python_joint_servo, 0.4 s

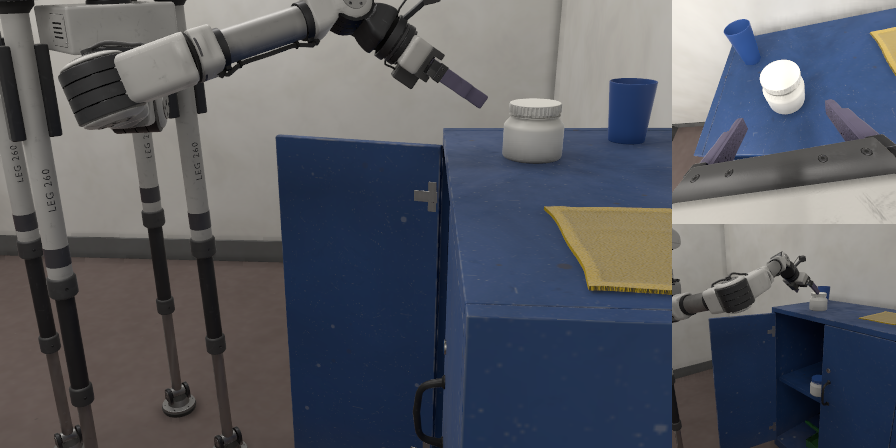R joints 32 101 -72 109 -101 55 33, 760 323 1006, 50 65 -57, 80 -60 1, 110. Torso joints 487. Camera 1431 -448 1171, -75 57 -35, 61 79 -3
arm.servo_j([0.565, 1.756, -1.261, 1.901, -1.769, 0.951, 0.574])
arm.gripper.move(0.110)
torso.move(0.487)

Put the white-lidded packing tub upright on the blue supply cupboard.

arm.servo_j([0.571, 1.757, -1.254, 1.905, -1.760, 0.955, 0.570])
